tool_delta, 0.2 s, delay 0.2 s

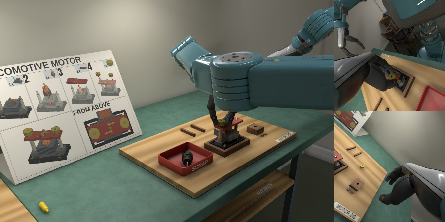R 357 301 1033, 0 100 0, -69 0 73, 42, tips 15 18 124, 24 76 126, 7 75 125. L 158 359 860, 1 100 0, -95 1 -32, 17, tips 15 -30 124, 23 -62 126, 6 -62 125. Base. Camera 472, 0 36 93, 100 -1 0

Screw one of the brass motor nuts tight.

R500500500500500500499t500500500i500500500m500500500 L500499499499500530499t500501500i500499500m500499500 B500500500
